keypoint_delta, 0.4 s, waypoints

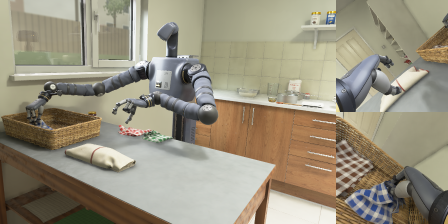R -725 380 1380, -2 99 -11, -46 -10 -88, 0, tips 14 37 126, 25 50 126, 6 53 126, -10 43 56, -22 42 51. L -220 292 1233, -51 77 -39, 61 64 47, 72, tips 15 -4 125, 24 -90 125, 6 -90 126, -10 -40 66, -22 -40 59. Base. Camera 463, 1 21 98, 100 -4 0

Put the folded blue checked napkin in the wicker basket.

R495520489495499496495498496t506545475i492478489m499481488r500500500l500500500 L500500500502503501497498497t500500500m500500500r500500500l501500500 B500500500
